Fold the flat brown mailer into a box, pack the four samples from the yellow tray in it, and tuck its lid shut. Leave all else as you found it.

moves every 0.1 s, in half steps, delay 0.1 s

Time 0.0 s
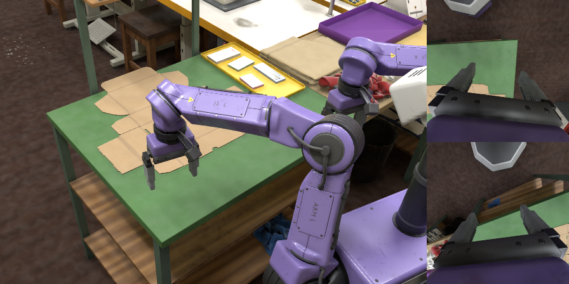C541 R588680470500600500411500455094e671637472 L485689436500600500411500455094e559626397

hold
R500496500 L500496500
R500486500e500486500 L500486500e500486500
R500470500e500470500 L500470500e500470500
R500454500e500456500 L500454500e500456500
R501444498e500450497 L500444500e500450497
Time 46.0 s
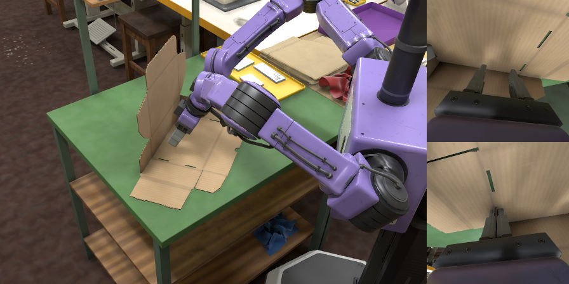C541 R493720540466594511470500405007e577629569 L486711500457589514470501405020e526624419

L615492469497500495480e529446483
L617498468498500493500e533450488
L617500468498500493500e535452492
L619506470e536458500
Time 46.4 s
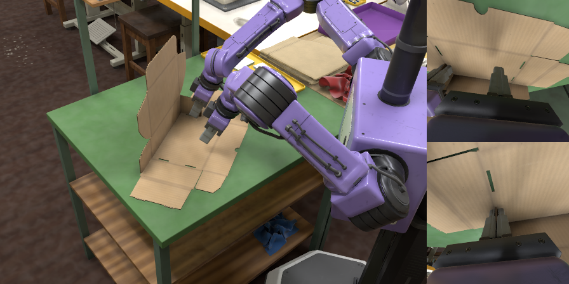C541 R493720540466594511470500405007e577629569 L505709495459590514470501405000e530616417

L617514473
L616528477
R500518503497500498500 L605536484499500502500e547476543
R500516503483500502500 L570538492499500504500e535490543
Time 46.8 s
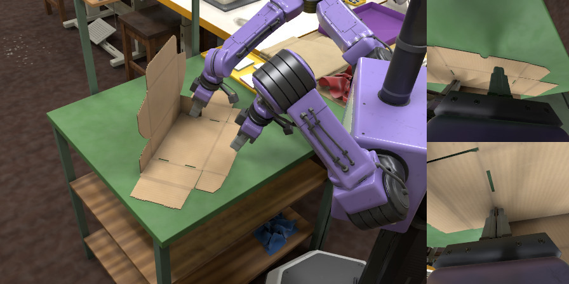C541 R493720540466594511470500405007e577629569 L529713490459590513470500405000e540608421

R499512504468500508500 L529532503501500506500
R501510506458502510500 L495526509502500510500
R501510506456502511500 L480522515506500515500
R502508504454502512500 L469516516507500521500
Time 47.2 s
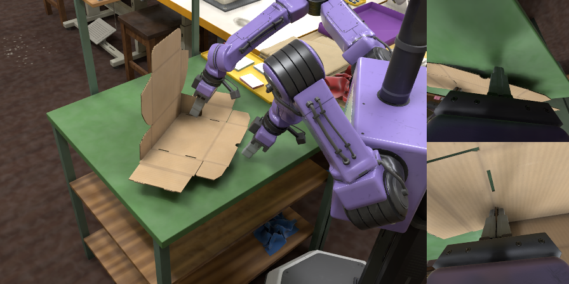C541 R493720540462592493471481406007e583634575 L532717490455588514470500405000e543608426

R502510504457502512500 L461510517507500523500e509512530
R501512506470502509500 L456504516507500523500e489520517
R499514504489504504500 L459500513507500521500e477524507
R499520502512504497500e483494492 L470496509506500512500e481516498
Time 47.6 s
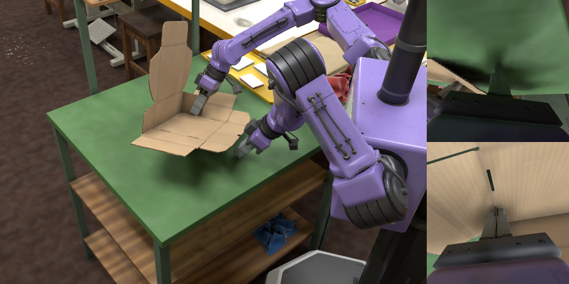C541 R494719540456585472473458413007e592643582 L524719494442579518470500405000e544611431

R497524500530502491500e460472476 L482492506502500501500
R497528500540502488500 L493488502499500492500
R497532500542500485500 L496484502495500483500
R497534500547498486500 L498478503493500477500
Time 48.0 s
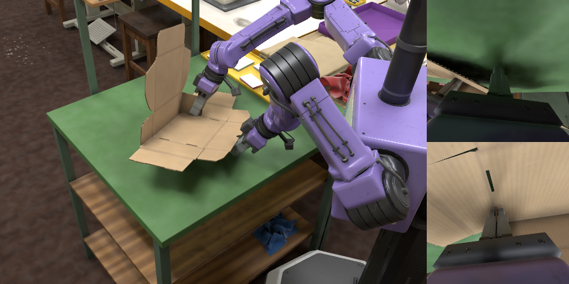C541 R493719540462592490470477408007e585636577 L523718494444581518470500405000e541612429

R499536502548498488500 L496474505493500474500
R499538502541498494500 L495478506495500481500
hold
hold
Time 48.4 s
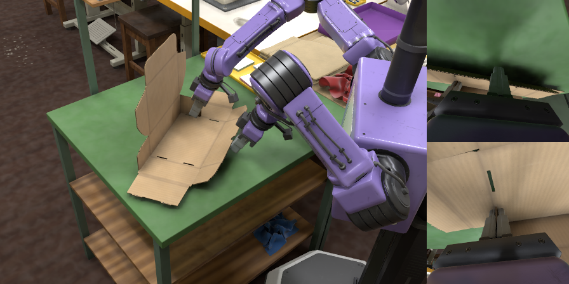C541 R493720540465593511469499405007e577629569 L524715493454588515470500405000e537612424

hold
hold
R501534506 L468486505496502489500
R501536506 L445472507492504475500e455528451
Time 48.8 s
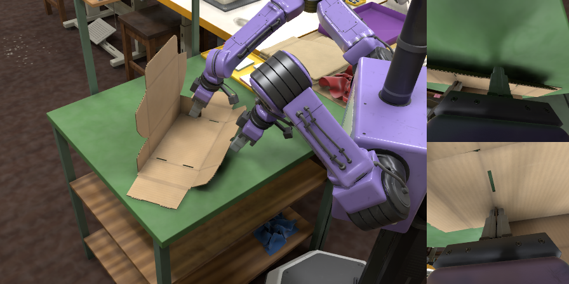C541 R493720540465593511469499405007e577629569 L524714494455588514470500405000e537612423

L427466508489504466500e441544443
L425474507488502460500e443554457
L430480508487500459500e453556478
R502536507 L434482512487500459500e463558496
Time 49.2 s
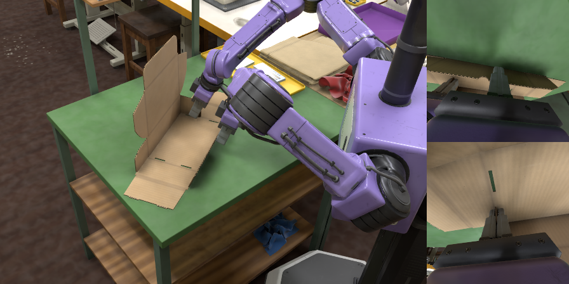C541 R493720539465593511469499405007e577629568 L513708494474596509468500405000e528618415

L433486516489500463500
L431492519489500468500
L431504522492500478500
L433514523494500488500
